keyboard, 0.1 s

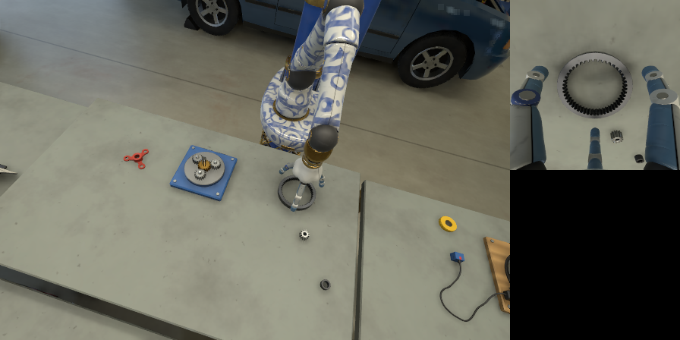R 227 731 437, 0 100 0, 67 0 -74, 142, tips 0 -82 147, 71 41 147, -71 41 147. Base. Camera 774, 9 82 56, 99 -11 0

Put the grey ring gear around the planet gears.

> f4 x4 thumb 0 3 1 index -4 -3 2 middle 4 -3 2
